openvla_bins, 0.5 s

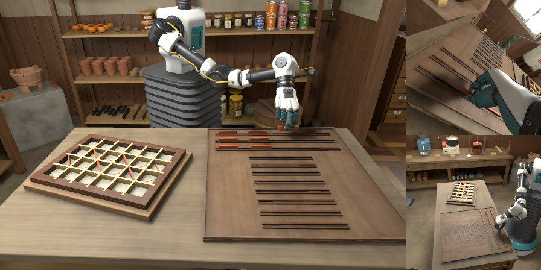R 311 -33 1016, 3 87 50, -4 50 -87, 0, tips 15 39 124, 21 55 125, 4 54 124, -9 38 59, -21 38 55. Base. Camera 531, -3 -87 -50

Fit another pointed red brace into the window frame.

64 130 93 127 161 142 0 128 128 128 128 128 128 128 128 128 128 128 128 128 128 128 128 128 128
